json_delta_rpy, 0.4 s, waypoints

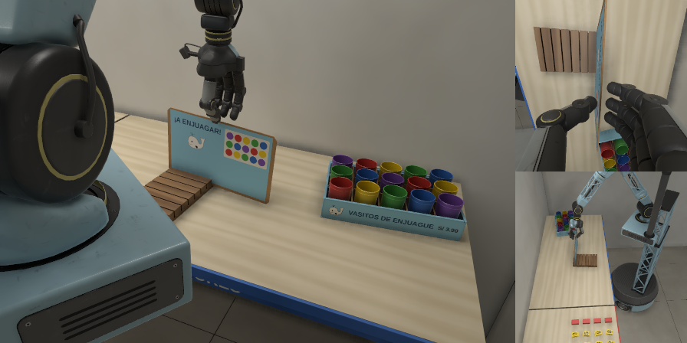R 522 420 234, 7 9 -99, 87 48 11, 14, tips 0 -19 176, 30 18 178, 0 18 178, -30 17 178. Base. Camera 47 -386 584, 53 70 -49, 82 -58 5

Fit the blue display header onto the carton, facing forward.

{"arm": {"position": {"x": -0.1, "y": 1.2, "z": -37.1}, "grip": 0.10, "thumb": {"thumb_x": 0.0, "thumb_y": -0.9, "thumb_z": 0.4}, "index": {"index_x": 0.0, "index_y": -0.4, "index_z": 0.0}, "middle": {"middle_x": 0.0, "middle_y": 0.0, "middle_z": 0.3}, "ring": {"ring_x": 0.0, "ring_y": 0.5, "ring_z": 0.4}}}
